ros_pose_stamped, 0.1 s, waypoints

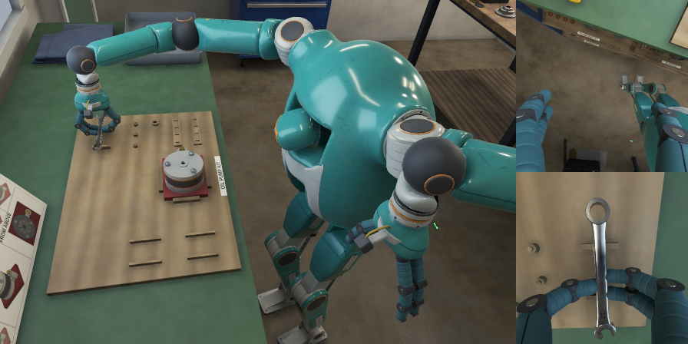R 567 -404 42, 0 1 -100, 97 -24 -1, 8, tips 0 -13 128, 12 12 130, -12 12 130. L 233 399 265, 1 0 -100, 0 -100 0, 126, tips 0 75 145, 12 -74 147, -12 -74 147. Base. Camera 602 619 822, -36 -62 -69, -90 43 7
right_pose: {position: {x: 0.5665, y: -0.4040, z: 0.0423}, orientation: {x: -0.787, y: -0.618, z: 0.000, w: 0.004}}
right_gripper: {position: 0.0080}
right_thumb: {thumb_x: 0.0000, thumb_y: -0.0134, thumb_z: 0.1285}
right_index: {index_x: 0.0115, index_y: 0.0117, index_z: 0.1304}
right_middle: {middle_x: -0.0115, middle_y: 0.0117, middle_z: 0.1304}
left_pose: {position: {x: 0.2331, y: 0.3989, z: 0.2649}, orientation: {x: -1.000, y: 0.000, z: -0.005, w: 0.002}}
left_gripper: {position: 0.1261}
left_thumb: {thumb_x: 0.0000, thumb_y: 0.0751, thumb_z: 0.1454}
left_index: {index_x: 0.0115, index_y: -0.0740, index_z: 0.1465}
left_middle: {middle_x: -0.0115, middle_y: -0.0740, middle_z: 0.1465}
base: {forward: 0.0000, left: 0.0000, turn_left: 0.000}

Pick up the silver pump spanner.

right_pose: {position: {x: 0.5577, y: -0.3985, z: 0.0527}, orientation: {x: -0.743, y: -0.669, z: 0.000, w: 0.004}}
right_gripper: {position: 0.0000}
right_thumb: {thumb_x: 0.0000, thumb_y: -0.0046, thumb_z: 0.1230}
right_index: {index_x: 0.0115, index_y: 0.0030, index_z: 0.1261}
right_middle: {middle_x: -0.0115, middle_y: 0.0029, middle_z: 0.1260}
left_pose: {position: {x: 0.2338, y: 0.3985, z: 0.2639}, orientation: {x: -1.000, y: 0.000, z: 0.000, w: 0.000}}
base: {forward: 0.0001, left: 0.0004, turn_left: 0.000}
